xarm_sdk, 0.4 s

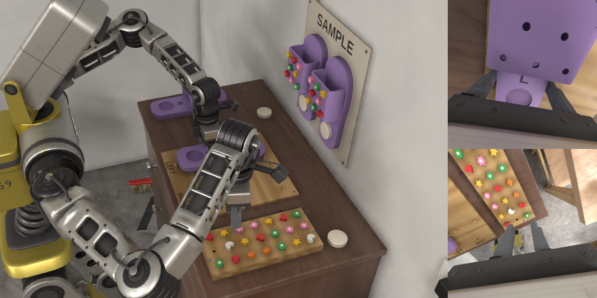R 376 -350 151, 0 0 -100, -30 -95 0, 30. L 447 14 9, 0 0 -100, -5 -100 0, 87. Base. Camera 100 -985 920, 28 71 -65, 93 -37 0
right.set_servo_cartesian([376.4, -350.3, 151.4, -179.9, 0.2, -17.4])
right.set_gripper_position(232)
left.set_servo_cartesian([447.3, 14.2, 9.2, -179.8, -0.2, -2.8])
left.set_gripper_position(669)
base.move(0.0, 0.0, 0.0)

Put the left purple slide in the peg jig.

right.set_servo_cartesian([376.3, -350.3, 151.4, -179.9, 0.2, -17.4])
left.set_servo_cartesian([446.9, 14.7, 4.0, -179.8, 0.1, -3.3])
left.set_gripper_position(593)
